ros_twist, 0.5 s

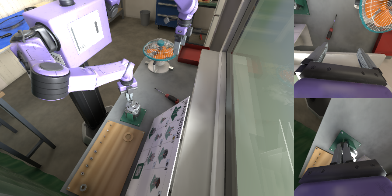R 376 -62 102, 0 0 -100, 60 80 0, 8. L 537 237 311, 0 0 -100, 0 100 0, 94. Base. Camera 721 -513 755, -29 58 -76, 89 46 1

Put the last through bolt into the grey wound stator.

right_twist: {linear: {x: 0.000, y: 0.001, z: -0.026}, angular: {x: 0.00, y: 0.00, z: 0.00}}
right_gripper: {position: 0.000}
left_twist: {linear: {x: 0.000, y: 0.000, z: 0.000}, angular: {x: 0.00, y: 0.00, z: 0.00}}
left_gripper: {position: 0.094}
cmd_vel: {linear: {x: 0.000, y: 0.000}, angular: {z: 0.000}}
